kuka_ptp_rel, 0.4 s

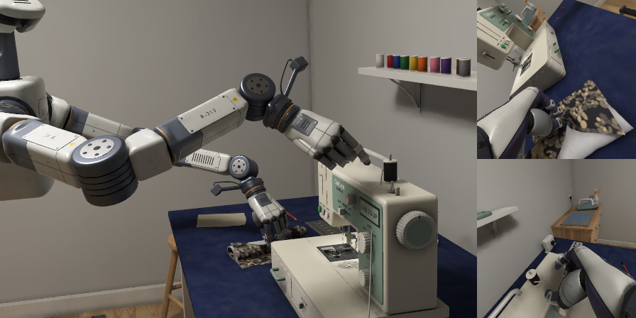R joints 74 53 -57 80 30 -73 117, 745 -460 1102, 73 15 -67, 21 -98 0, 29, tips 15 16 124, 15 77 125, 6 44 74, -10 40 66, -21 39 60. L joints 63 14 -74 52 86 -47 -53, 681 16 776, 17 3 -98, -25 97 -2, 0, tips 15 -40 125, 22 -53 126, 2 -49 124, -12 -47 121, -27 -49 109. Torso joints 674. Base. Camera 328 -1536 1342, 17 96 -20, 98 -19 -5

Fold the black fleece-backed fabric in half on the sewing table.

R: PTP_REL {A1 0.00, A2 -0.03, A3 -0.01, A4 -0.09, A5 0.01, A6 0.05, A7 -0.03}
R: GRIP(29.3)
L: PTP_REL {A1 -0.02, A2 -0.14, A3 0.07, A4 -0.32, A5 0.08, A6 -0.01, A7 -0.25}
L: GRIP(0.1)
